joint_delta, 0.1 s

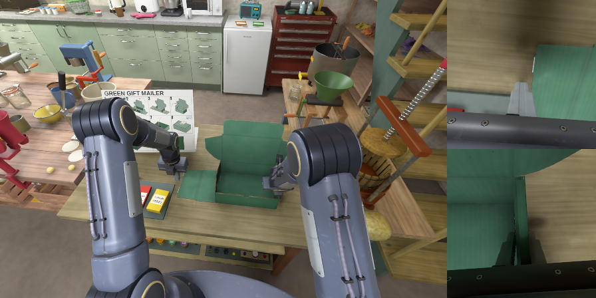R joints -37 59 -31 104 -76 6 86, 545 -107 24, 47 -8 -88, 10 -98 15, 18. L joints 5 46 -14 91 -15 40 2, 503 315 26, -1 0 -100, 9 -100 0, 0. Torso joints 526. Base. Head 11 47. Camera 51 18 740, 67 14 -73, 20 -98 0

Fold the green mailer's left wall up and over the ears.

R437560416497495426567497 L497500500500500501503500 T499 B500500500
